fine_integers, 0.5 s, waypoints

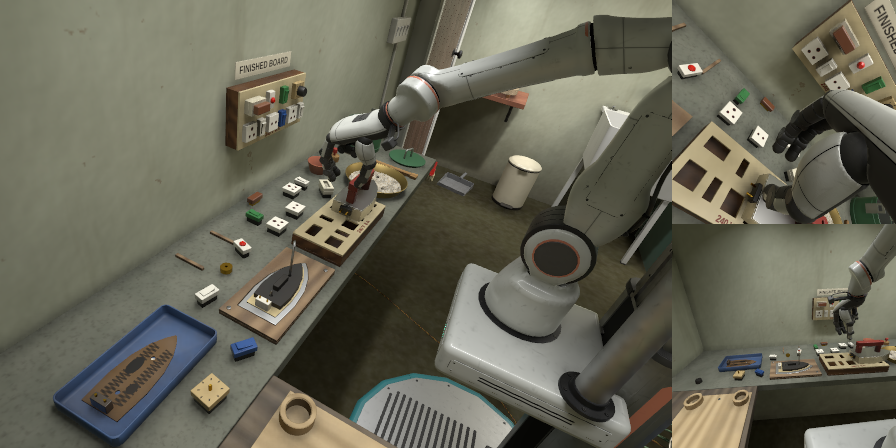R 527 -101 193, 0 -25 -97, 100 -3 1, 45, tips 21 33 177, 34 99 178, 9 100 178, -14 57 94, -30 56 85. Camera 256 733 642, 26 -79 -56, -89 -41 17
52737,-10119,19313,21181,20550,-2624,4488,2107,3345,17670,3387,9944,17832,881,9981,17826,-1387,5720,9392,-3026,5552,8490

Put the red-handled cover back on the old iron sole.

52304,-23648,18094,22601,21671,-4,4592,2141,3251,17687,3363,9961,17851,878,10018,17836,-1391,5723,9409,-2992,5556,8501
